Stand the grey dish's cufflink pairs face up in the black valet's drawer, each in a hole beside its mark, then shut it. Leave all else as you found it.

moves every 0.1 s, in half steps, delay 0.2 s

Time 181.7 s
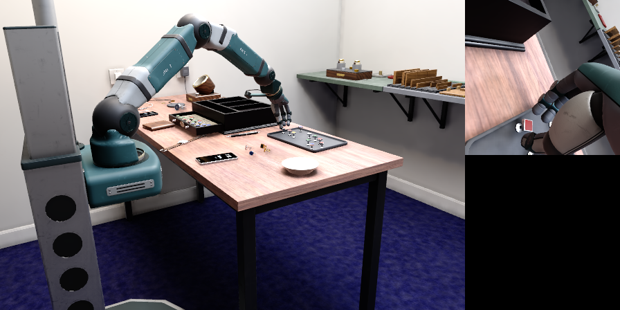C518 R543593630517598494550497586026t515526625i521568626m504568626e469502548

hold
hold
Rt500506500i500493500m500494500
hold
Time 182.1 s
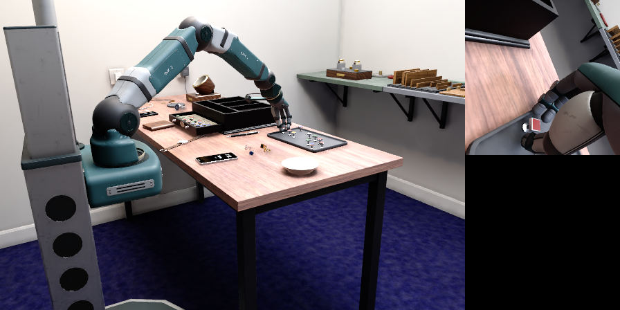C518 R543596630517598494550496586026t515526625i521568626m504568626e469504548

Rt500506500i500492499m500494499
Rt500505500i500491499m500493499
Rt500505500
Rt500500499i500499500m500495500
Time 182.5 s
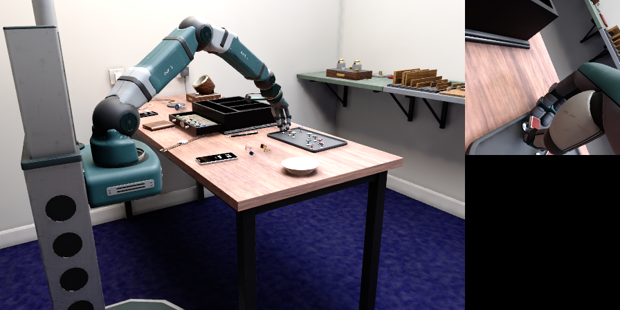C518 R543595630517598494550496586014t515532625i521561626m504561625e469504548

Rt500500499m500495500
Rm500495500
Ri500497499m500497500
Rt501503500i500495499m500501500
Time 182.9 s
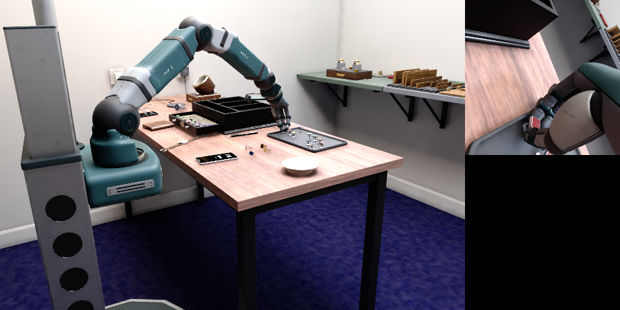C518 R543595630517598494550496586010t515533624i521560626m504554625e469504548

hold
Rt500504499
Rm500500499
hold
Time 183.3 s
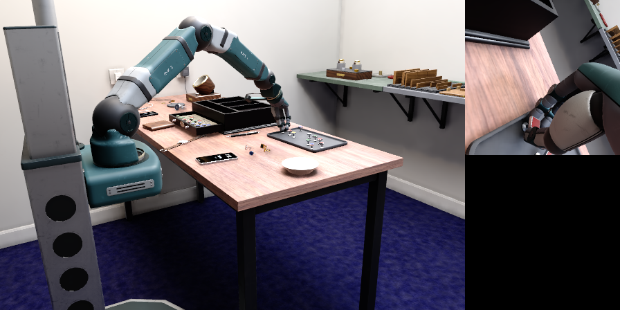C518 R543595630517598494550496586009t515533625i521559626m504554625e469504548

Rm500499500
R500498500t501505499i500495498
R500474500t501507499i499493498m500499500
R498448498m500499499
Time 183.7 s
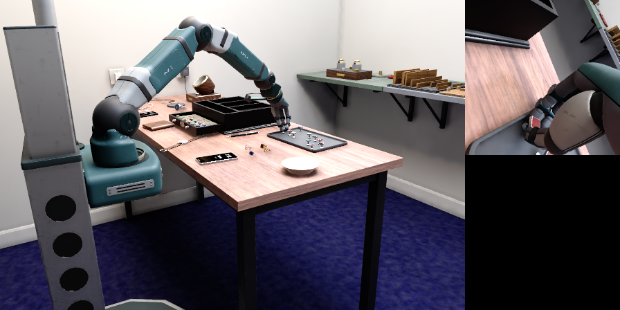C518 R543595630517598494550496586008t514534624i521559626m504554625e469504548

R479434496500498500500t501506498i499494498
R452438494500494500500t501504499i500495499
R425460491500490500500i500495498
R404486489500488500500t502505499m500500501
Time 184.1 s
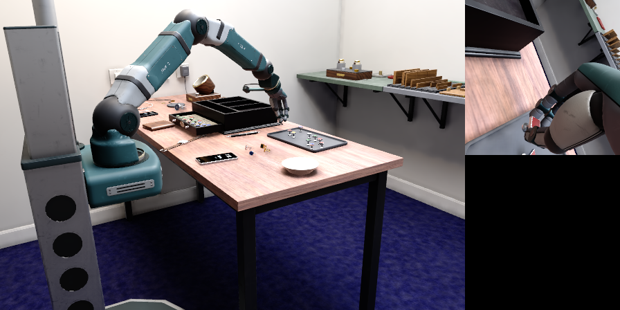C518 R540585629517598494549496587007t514534624i521558626m504553624e467499546

R396500489500488500500
R393500487500486500500t502506498
R393498487500486500500t501507498i499494498m500499499
R393500487500486502500
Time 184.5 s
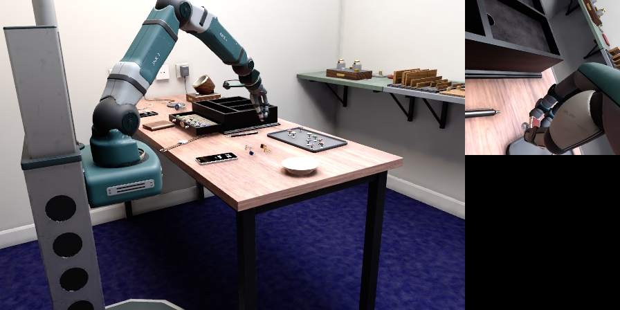C518 R519582627518598496541496591007t515533625i521558626m504553625e456488541

R392500490500486502500
R392500490500484500500
R393500496500482500500
R395500505500482500500
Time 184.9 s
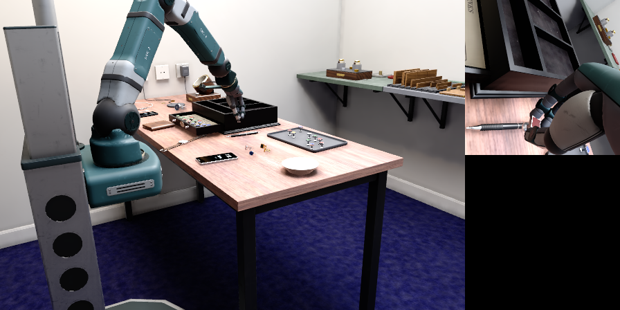C518 R497582624519598499531495595007t515534624i521559626m504552624e446480536

R400500529500480502500
R409500552500480502500
R426500575500482500500
R441500588500484500500
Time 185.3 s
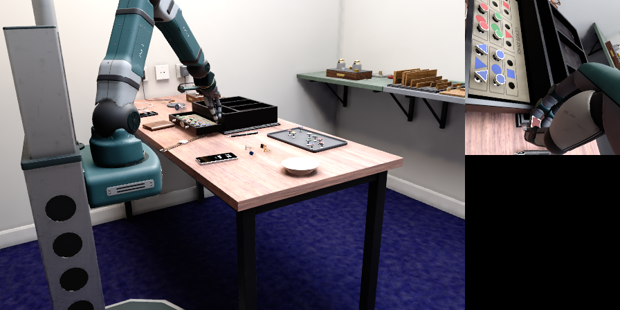C518 R475582628519598502517495598007t515534624i521559626m504552624e438477533

R449502596500486500500
R451500598502488500500
R451500598502488500500
R452500596502488500500
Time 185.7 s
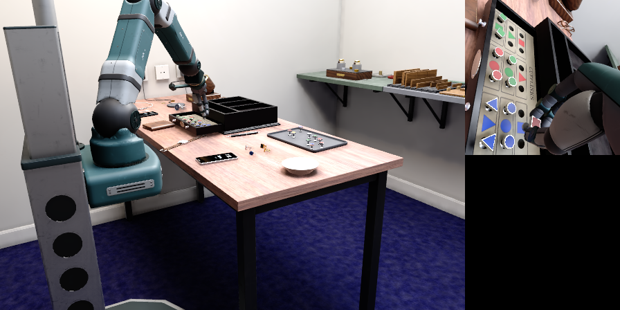C518 R464582647519598504506495600007t515534624i521559626m504552624e436482543

R452500596502490500500
R454500595502490500500
R461506590502492500500
R471516577502494500500
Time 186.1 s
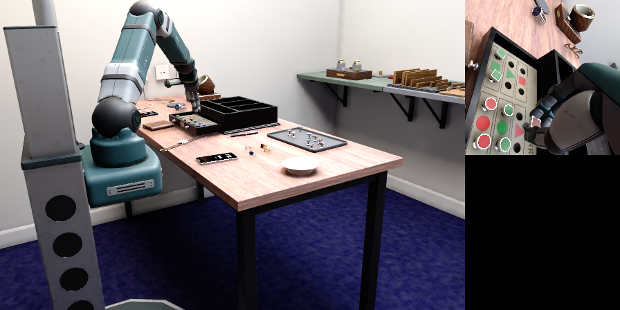C518 R454582668518598506497495600007t515534624i521559626m504552624e434492556

R488526550
R503530522
R507520505
hold
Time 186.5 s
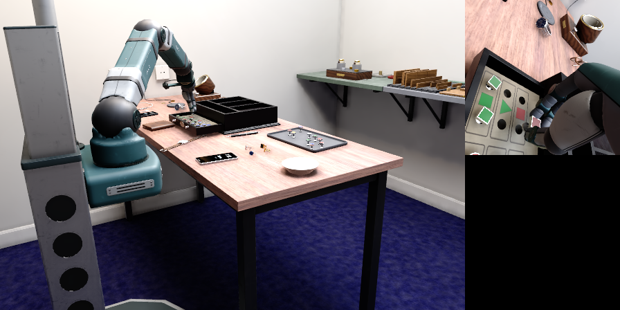C518 R450586681518598507493495600007t515534624i521559626m504552624e433504567

hold
R500500500
hold
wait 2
R500504498
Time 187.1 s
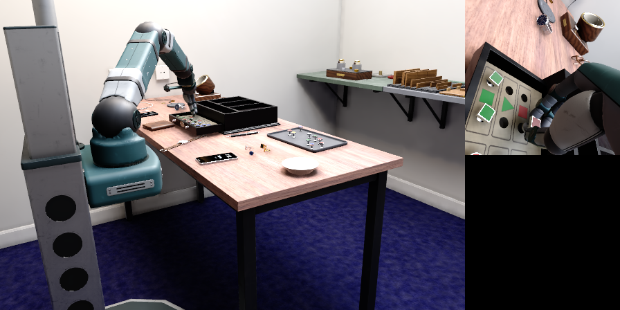C518 R450588682518598507493494600007t515534624i521559626m504552624e433506568

R498508498
R498510498
R500508500
hold
R500502500
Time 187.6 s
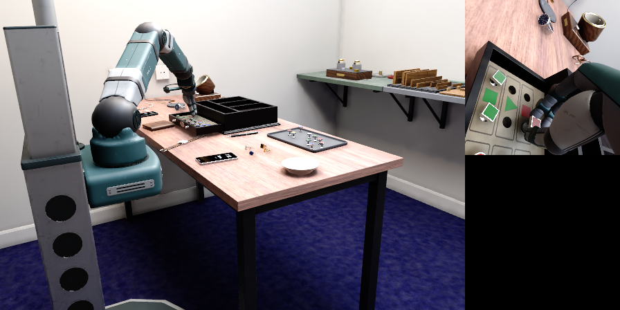C518 R450589682518598507493494600007t515534624i521559626m504552624e433506568

hold
hold
R500504500
R500508500t501505499i500495499
Rt500502500i500498500
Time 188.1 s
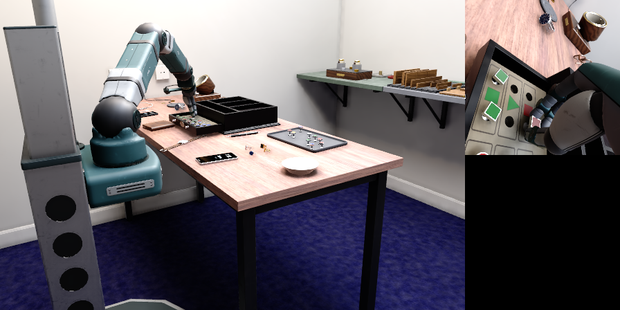C518 R450590682518598507493494600007t515534624i521559626m504552624e433507568

Rt500499500i500501500m500501500
Rt500497500i500503500m500504500
Rt500495499i500505499m500506500
Rt500494500i500505499m500509501
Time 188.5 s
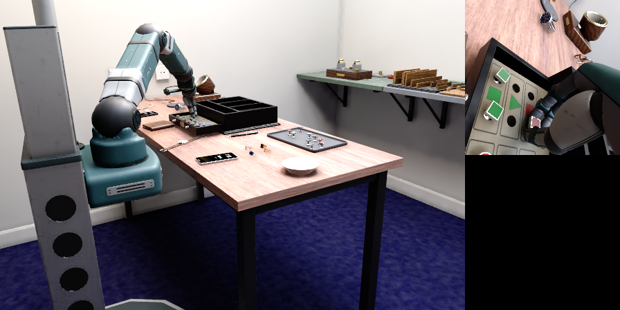C518 R450591682518598507493494600008t514533625i521559626m504553624e433507568

Rt501495500i500503499m500508501
Rt501498501i500501500
R500496498t501497500i500501500m500504500
R498476492
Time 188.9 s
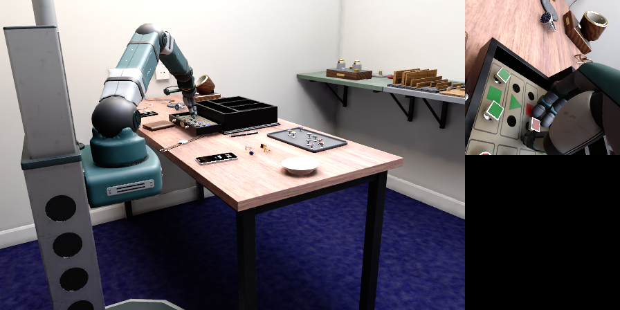C518 R450591682518598507493494600020t514529624i521565625m504562625e433507568

R498458482t500499500
R512466450500504502500t500501500
R532486420500510502500
R543496403500512502500
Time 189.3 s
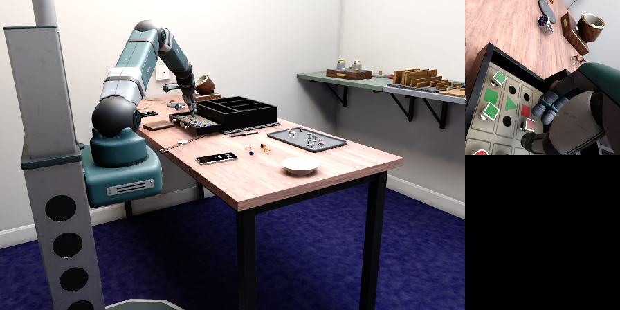C518 R450586680518598507493494600024t515526624i521565625m504565625e433504566

R545498401498512502500
R545500403498514502500
R547500402498514502500
R547500400498514502500
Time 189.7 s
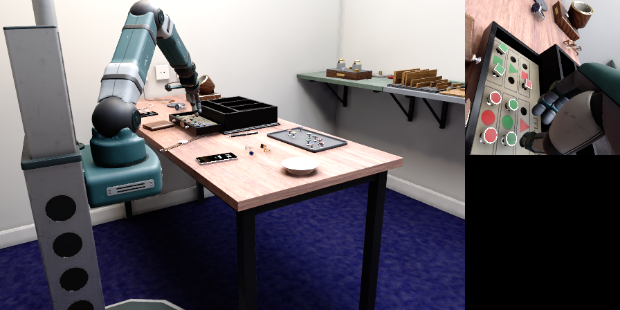C518 R457585661517598507501493600023t515527624i521565625m504565625e434490554

R547500400498516502500
R551500404498516502500
R558500406498518502500
R570500416498520502500
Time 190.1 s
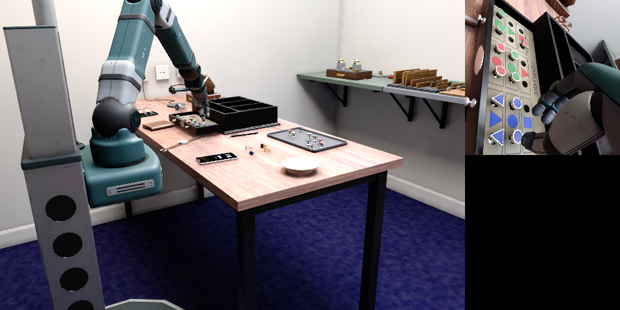C518 R466585640516599505513493599023t515527624i521565625m504565625e436481541

R581500428498522502500
R594502442498524502500
R602502452498524502500
R606500458498524502500
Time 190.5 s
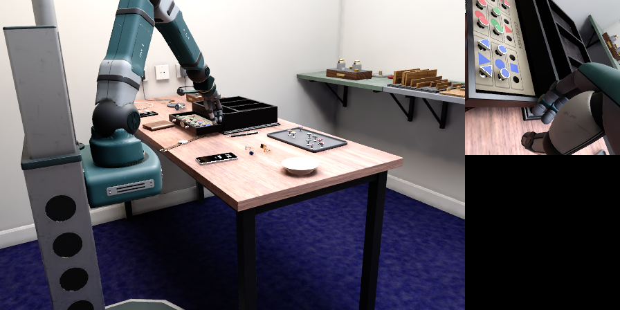C518 R480585622515599502527493596023t515527624i521565625m504565625e438476532

R608500461500524500500
R608500461500524500500
R606500462500522500500
R606500462500522500500
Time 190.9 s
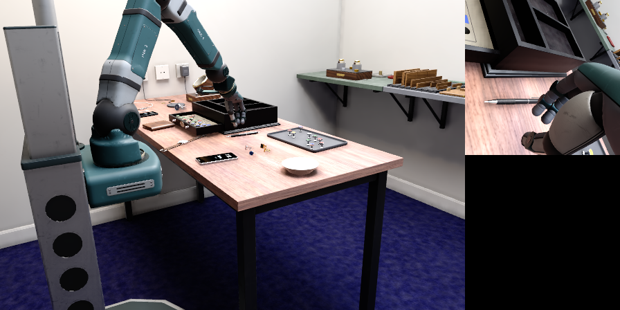C518 R501585613514599499544494589023t515527624i521565625m504565625e445477530

R606500462500522500500
R606500462500522502500
R606500462500520500500
R606500462502520500500
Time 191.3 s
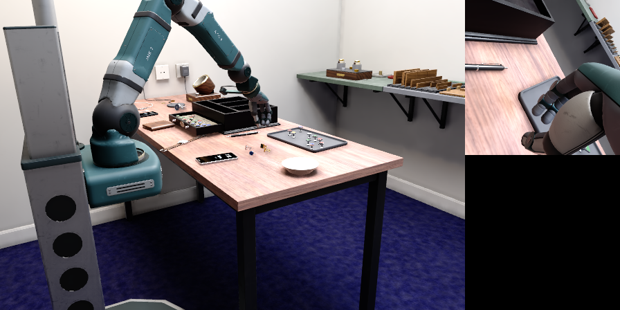C518 R523585605512599497559495581023t515527624i521565625m504565625e454481530

R604500462502520500500
R604498462500518500500
R604500460500518500500
R601506463502516500500
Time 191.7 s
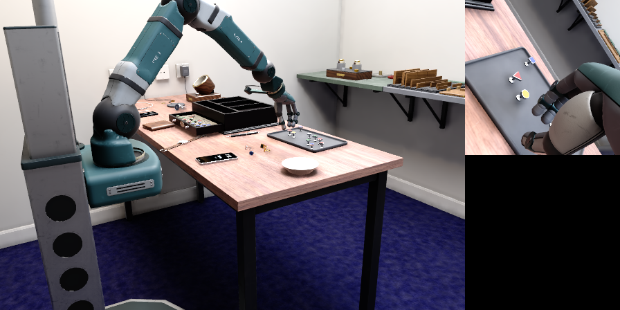C518 R545585597511599497570495571023t515527624i521565625m504566625e464486530

R589512467502514500500
R559522478500510500500
R528530488
R509522494
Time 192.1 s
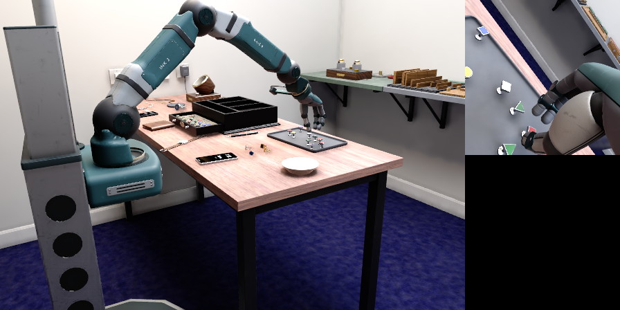C518 R566586590509599496578495562023t515527624i521565625m504566625e474494530

hold
hold
R500500500
hold
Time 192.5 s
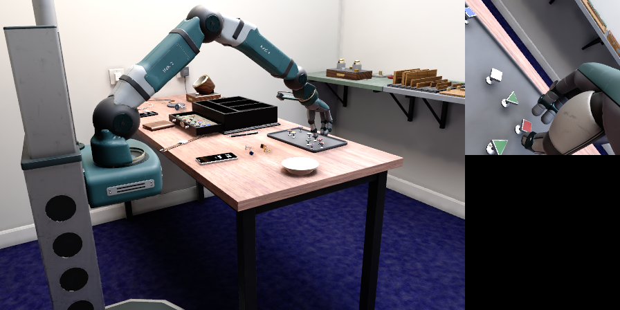C518 R569591588509599495579496561023t515527624i521565625m504566625e478497530

hold
R500510502
R503520505
R503524504
R502520502
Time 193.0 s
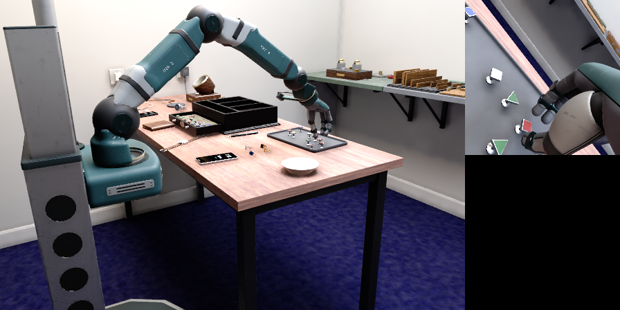C518 R570591588509599496579495561023t515527624i521565625m504566625e478498531

R500510500
hold
hold
Rt500504500i500496500m500495500
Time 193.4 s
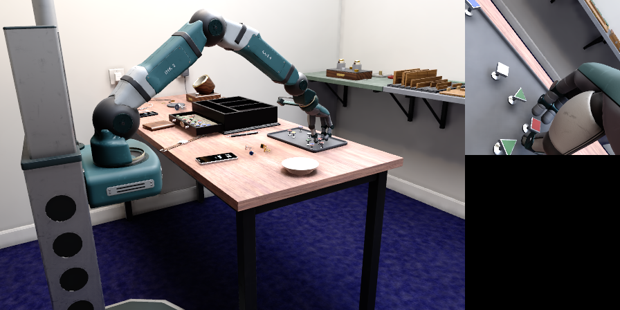C518 R570596589509599496579496561023t515527624i521565625m504566625e479500531

hold
Rt500504500i500496500m500495500
Rt500504500i500496500m500495500
Ri500496500m500495500
Rt500504500i500495500m500495500
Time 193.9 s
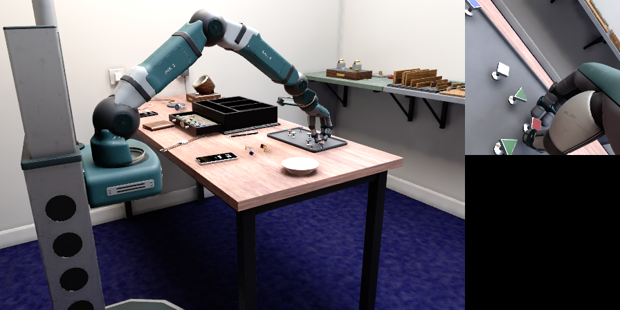C518 R570595589509599496579495561015t515531624i521562625m504561625e479500531

Rt500499500i500501500m500495500
Ri500501500m500495500
Rt500503499i500497499m500500499
Rt500504499m500501499
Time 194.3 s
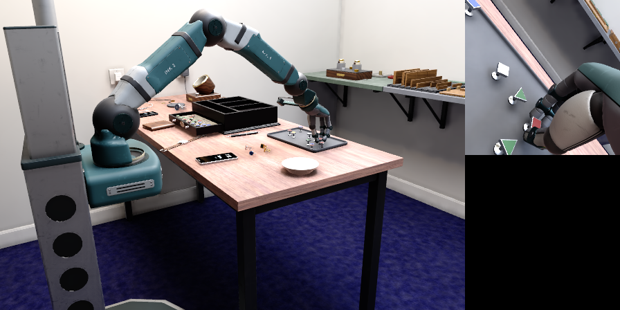C518 R570595589509599496579495561010t515533625i521559626m504555626e479500531

Ri500496499
hold
hold
R500470500t501505499i500496499m500499500
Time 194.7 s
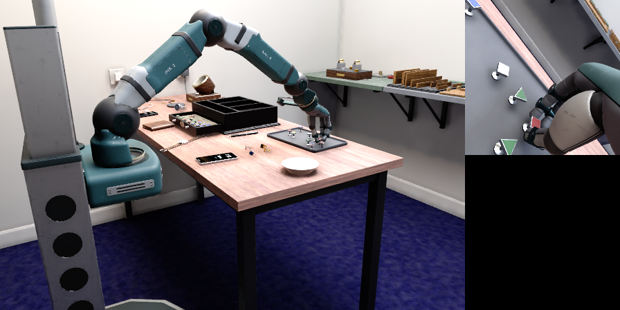C518 R570595589509599496579495561009t515533624i521559625m504555625e479500531

R496442501
R471432508500496500500
R445444520500492500500i499496499
R418466529500488498500
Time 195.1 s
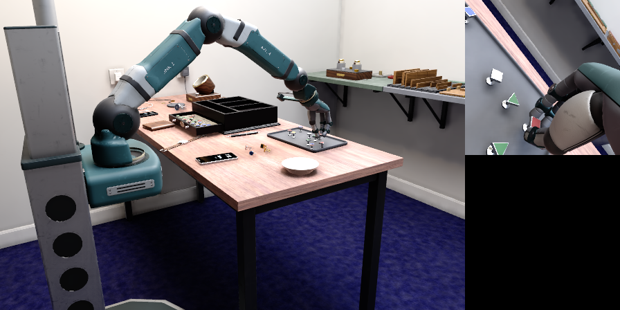C518 R570589589509599496579495561008t515534624i522559626m504554625e477497530

R401488533500484498500
R393498536500482500500
R394500538500482500500
R392500539500482500500
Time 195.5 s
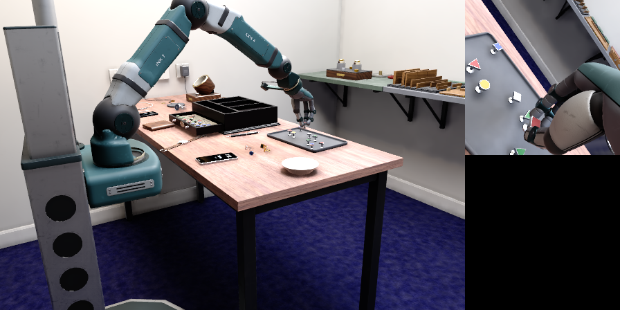C518 R554582594511599497574494567008t515534624i521559626m504554625e467488529

R391500537500482500500t501505499i500495498
R392500539500480500500t501504499
R392502539500480500500t501505499
R390502539500478500500
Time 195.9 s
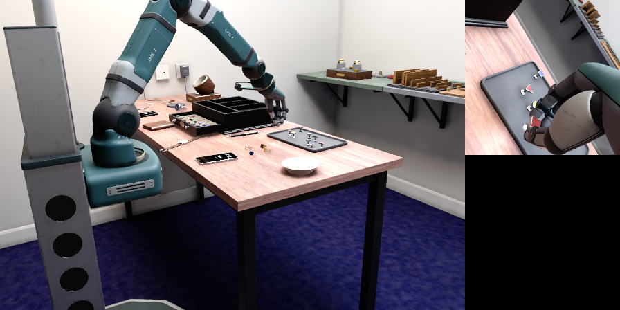C518 R531582602512599498564493577008t515534624i521559626m504554625e456481529

R390500539500478500500t501506499i499495499
R390498539500478500500i499494499
R390500539500478500500t501507498m501499500
R390500541500476500500i500493498
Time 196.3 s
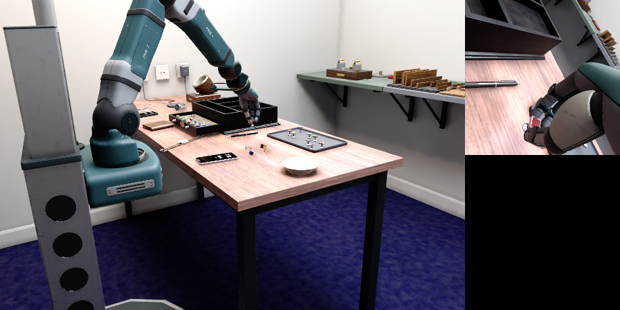C518 R509582610513599500551493586008t515534624i521559626m504554625e447477529

R392500543500476500500
R399500554500476500500
R406500567500476500500
R419500582500478500500
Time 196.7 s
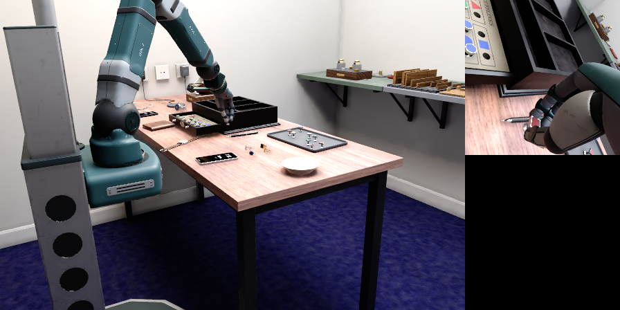C518 R486582618514599502535493593007t515534624i521559626m505553625e439475529

R429500592502480500500
R439500599502482500500
R445500601502484500500
R448500603502486500500
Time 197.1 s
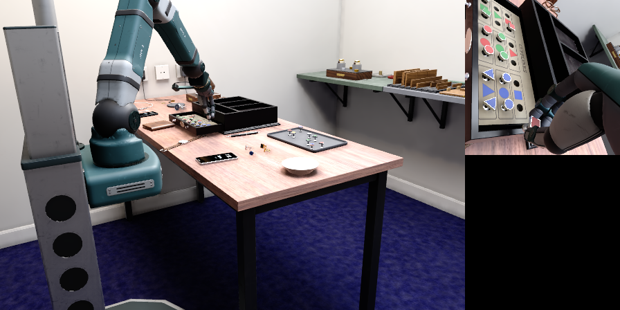C518 R469582635514599505519493598007t515534624i521558626m505553625e436478537

R448500603502486500500
R450500602502488500500
R450500602502488500500
R450500602502488500500
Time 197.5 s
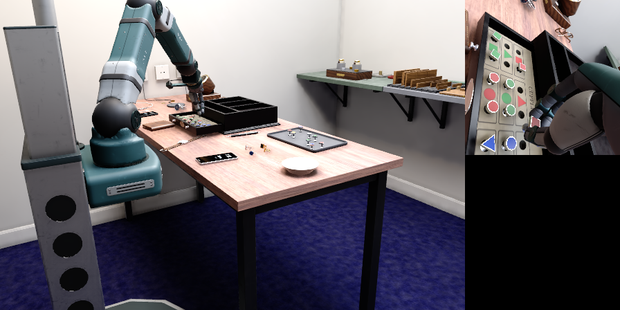C518 R458582657514599506508492599007t515534624i521558626m505553625e435487550

R452500602504490499500t502507498
R459506596504492499500
R466514585502492500500
R485524556502496500500
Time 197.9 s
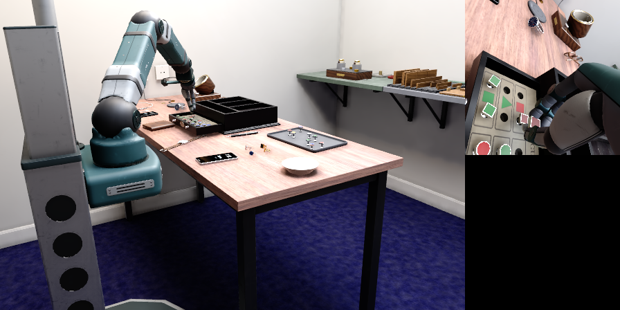C518 R448582678514599508499492600007t515534624i521558626m505553625e432500564

R501530526
R508520507
R504510501
hold
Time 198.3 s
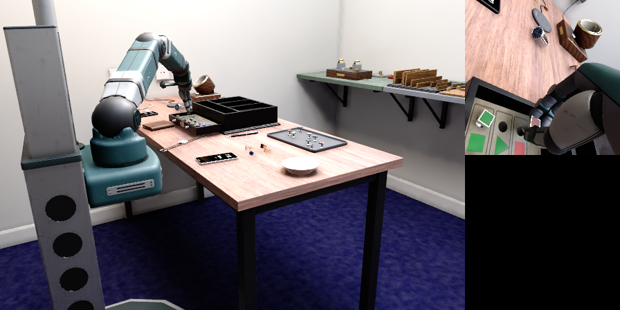C518 R444587691514599509496491600007t516534624i521559626m505553625e431514573

hold
hold
R500502500
R500506498
R500510498
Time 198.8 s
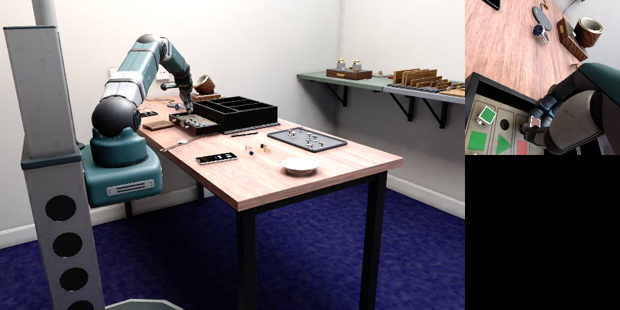C518 R445588691514599510496491600007t516534624i521559626m505553625e431515573

R500508500
R500506500
Rt503507498
hold
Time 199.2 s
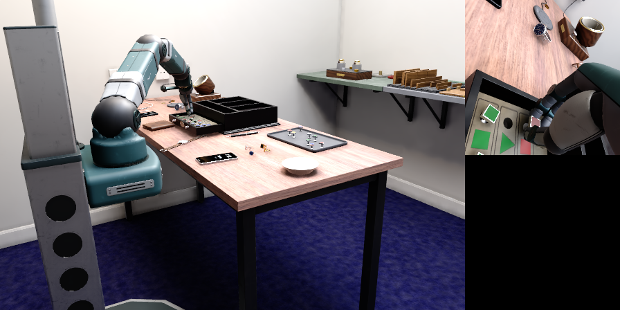C518 R445589691514599510496491599007t516534624i521559626m505553625e431516573

hold
R500504500t501506499i499494498
R500508500t500503499i499496498
R500508500t500501500i500499500
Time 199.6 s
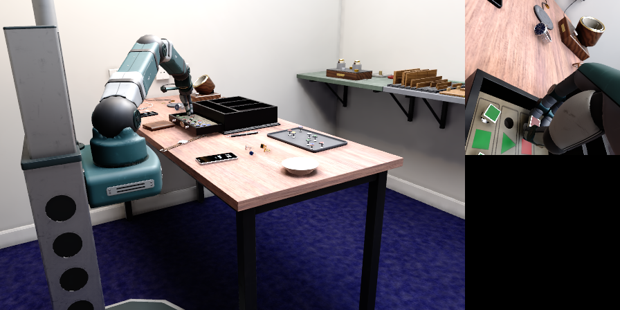C518 R445590691514599510496491599007t517534624i521559626m505553625e431516573

Rt500499500i500501500m500501500
Rt500497500i500503500m500504500
Rt500495500i500505500m500506500
Rt500493500i500505499m500510500
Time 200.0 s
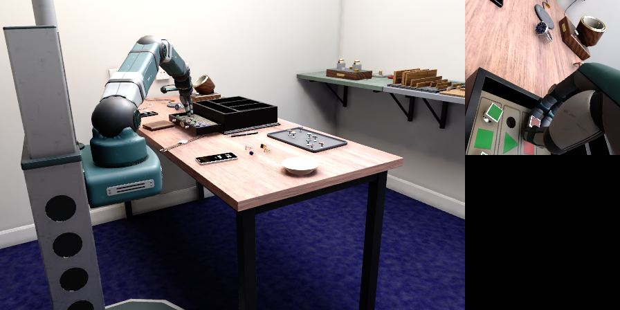C518 R445591691514599510496491599008t516533625i521560626m505553625e431516574

Rt499493500i500503499
Rt499492501i500500499
R500498498t499490501i500502500m500504501
R498478492t499490501
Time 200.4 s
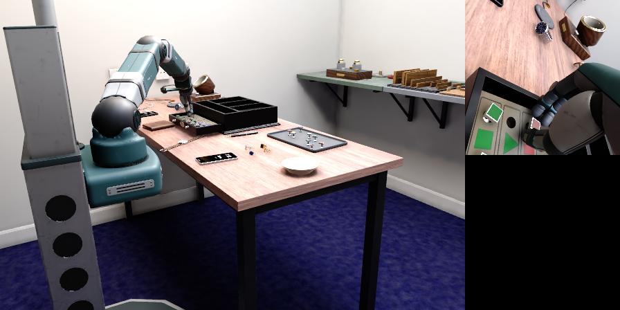C518 R445591691514599510496491599018t516530624i521565625m505563625e431516574

R498458482t499492500
R514462450500502500500t500502500
R534484419498506500500t500506500
R543496403498510500500
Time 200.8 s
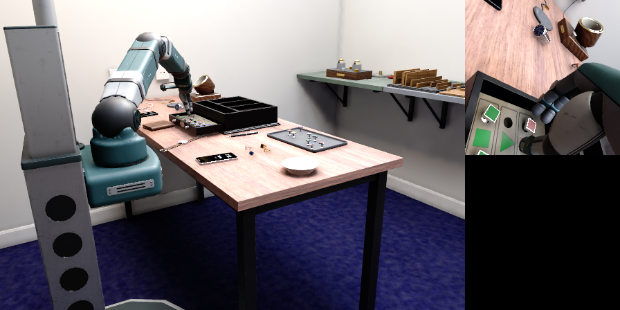C518 R444587690514599510496491599031t515521625i521566625m505566626e431512572

R545498401496510501500
R547500400496510501500
R549500402496512501500t500501500
R549500402496512501500
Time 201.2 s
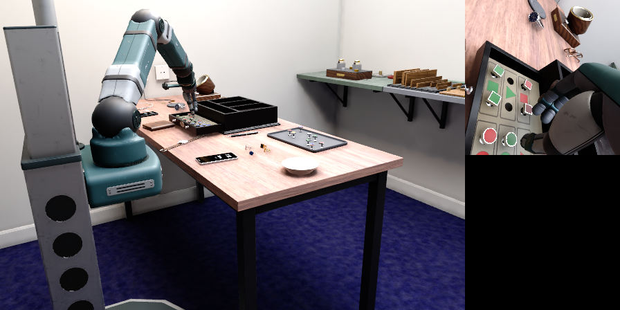C518 R452585671514599508502492600025t515526625i521567625m505566626e433496560

R549500400496512501500
R549500400496512501500
R549498402496514501500
R554500405496516501500
